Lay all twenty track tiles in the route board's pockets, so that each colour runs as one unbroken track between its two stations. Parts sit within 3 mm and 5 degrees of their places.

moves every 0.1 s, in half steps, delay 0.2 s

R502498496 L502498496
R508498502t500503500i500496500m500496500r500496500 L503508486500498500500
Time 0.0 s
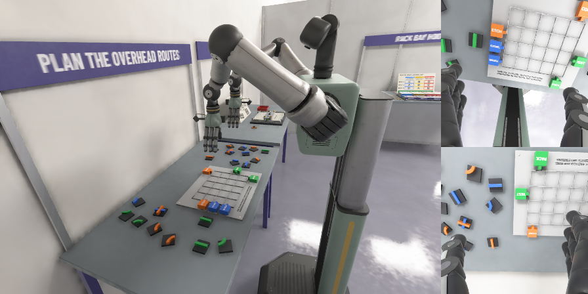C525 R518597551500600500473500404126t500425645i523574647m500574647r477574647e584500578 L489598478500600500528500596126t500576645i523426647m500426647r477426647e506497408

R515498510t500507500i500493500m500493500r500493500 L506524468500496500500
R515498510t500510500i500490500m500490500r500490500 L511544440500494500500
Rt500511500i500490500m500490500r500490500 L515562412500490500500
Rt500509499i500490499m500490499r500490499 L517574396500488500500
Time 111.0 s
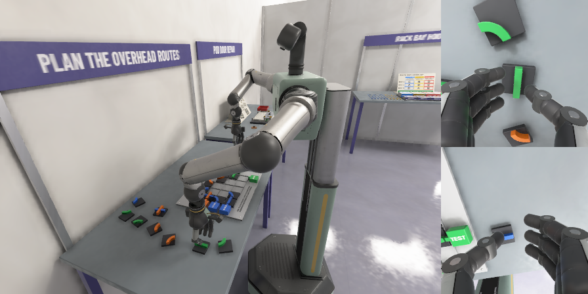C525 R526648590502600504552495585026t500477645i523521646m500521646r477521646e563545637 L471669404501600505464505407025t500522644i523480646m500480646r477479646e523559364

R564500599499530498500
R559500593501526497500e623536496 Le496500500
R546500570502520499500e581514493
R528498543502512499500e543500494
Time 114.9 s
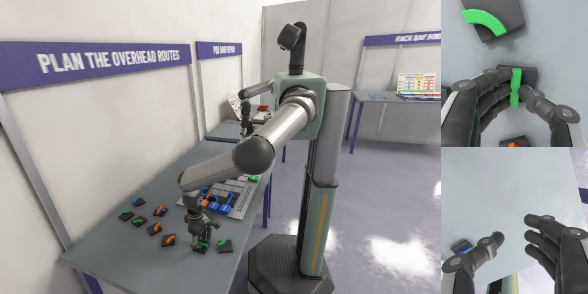C525 R540648614504600504571495570026t500477645i523521646m500521646r477521646e601555639 L469676404502600504464505407006t500513644i523489646m500489646r477489646e519562367

L508450520500508500500e499478498
L515460543500518500500e493482503
R502500499 L525472578500532500500
L534482605500542500500
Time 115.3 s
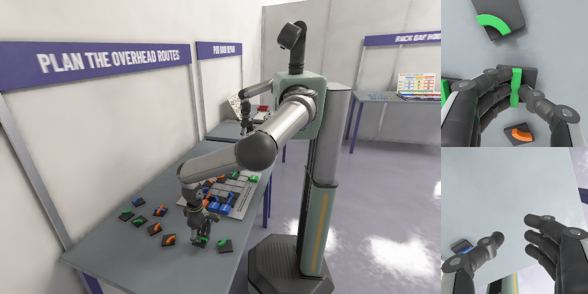C525 R541648614504600504571495570026t500477645i523521646m500521646r477521646e601555639 L470667407502600505460505408006t500513644i523489646m500489646r477489646e520557366

L539490618500548500500
L540498615500548500500
L538500616502548499500e436504567
L539498618502548499500
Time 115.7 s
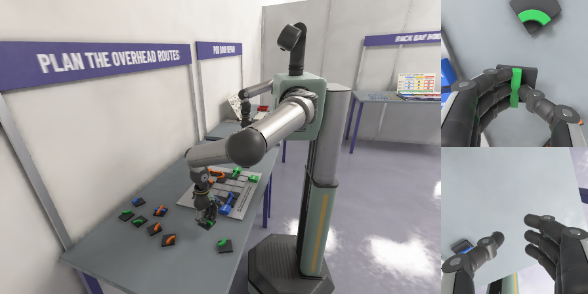C525 R540648614504600503571495570026t500477645i523521646m500521646r477521646e601556639 L477664429503600503433504425006t500513644i523489646m500489646r477489646e510558374

L538498616502548499500
L539500614500546500500
L538498616500548500500
L539498618502548499500e448510616
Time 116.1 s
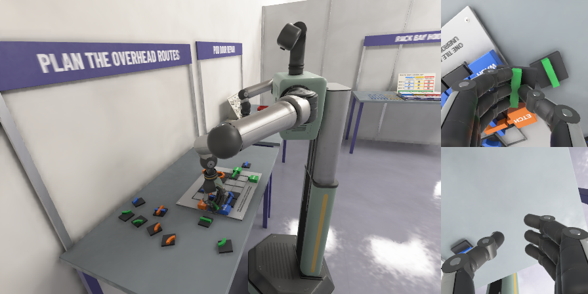C525 R540648614504600504571495570026t500477645i523521646m500521646r477521646e601555639 L485664455505600502411505454006t500513644i523489646m500489646r477489646e496560392

L538498616502548499500e455504619
L539498614500546500500
L539500614500546500500
L540502615502548499500
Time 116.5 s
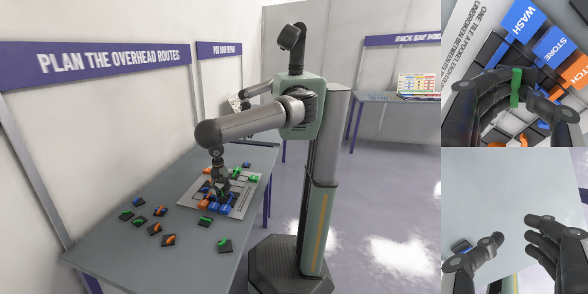C525 R540648615504600503571495570026t500477645i523521646m500521646r477521646e601555639 L494664481505600500401505488006t500513644i523489646m500489646r477489646e486562418

L537502614503548501500
L537504608503546501500
L529508583500534500500
L519510553500522500500e510500567
